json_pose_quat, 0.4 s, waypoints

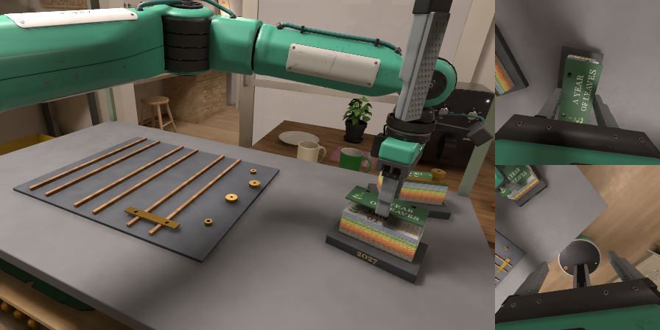R 498 -60 334, 0 0 -100, 0 -100 0, 110. L 726 124 110, 0 0 -100, -93 -36 0, 57. Base. Camera 269 -131 387, 48 76 -43, 86 -51 4
{"right": {"position": [0.498, -0.060, 0.334], "rotation": [0.000, 1.000, 0.000, -0.001], "gripper": 0.110}, "left": {"position": [0.726, 0.124, 0.110], "rotation": [0.002, 0.824, -0.567, 0.000], "gripper": 0.057}, "base": [0.000, 0.000, 0.000]}

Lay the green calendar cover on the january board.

{"right": {"position": [0.497, -0.060, 0.334], "rotation": [0.001, 1.000, 0.000, -0.001]}, "left": {"position": [0.726, 0.123, 0.100], "rotation": [0.001, 0.824, -0.567, 0.000], "gripper": 0.046}}
